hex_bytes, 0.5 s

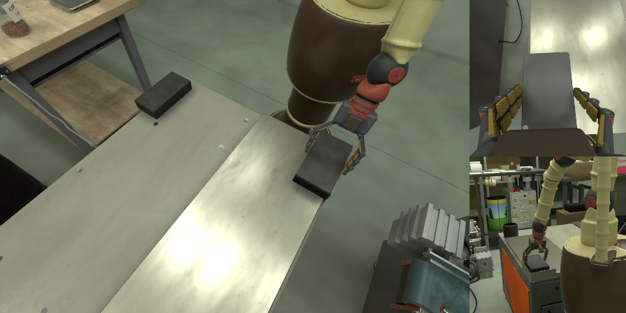R 299 573 340, -25 90 -36, -83 0 56, 111. Camera 628, 2 86 52, 100 -2 0

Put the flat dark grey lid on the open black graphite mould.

7F880480B80A80180600E
